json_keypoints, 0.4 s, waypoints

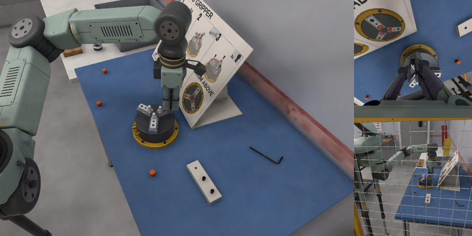R 652 100 104, 0 1 -100, -49 -87 0, 8. Camera 419 -334 601, 33 57 -75, 88 -47 4
{"arm": {"points": [652.3, 99.2, 224.1, 658.7, 112.2, 104.1, 645.1, 87.9, 104.0]}}

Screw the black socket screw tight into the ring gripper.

{"arm": {"points": [655.2, 102.4, 222.1, 654.0, 123.8, 102.1, 657.2, 81.1, 102.1]}}
